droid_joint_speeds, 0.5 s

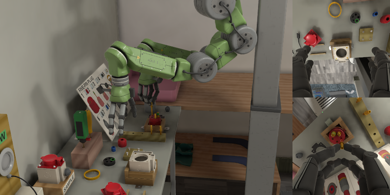R joints -27 -15 38 85 126 140 93, 400 -34 923, 0 0 -100, 50 87 0, 3, tips 18 -8 147, 18 12 147, -18 6 146, -18 -6 146. L joints 31 -36 81 66 57 -144 116, 376 374 1007, 0 0 -100, 0 -100 0, 126, tips 18 74 147, 18 -74 147, -18 -74 147, -18 74 147. Torso joints 826. Base. Camera -68 1493 1582, 28 -89 -37, -96 -28 -4

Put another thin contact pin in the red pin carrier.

[0.00, 0.05, -0.15, -0.01, 0.14, -0.19, 0.13, 1.00, 0.000, 0.000, 0.000, 0.000, 0.000, 0.000, 0.000, 0.000, 0.000, 0.000, 0.000, 0.000, 0.00, 0.00, 0.00, 0.00, 0.00, 0.00, 0.00, 0.00, 0.000, 0.000, 0.000, 0.000, 0.000, 0.000, 0.000, 0.000, 0.000, 0.000, 0.000, 0.000, 0.000, 0.000, 0.000, 0.000]
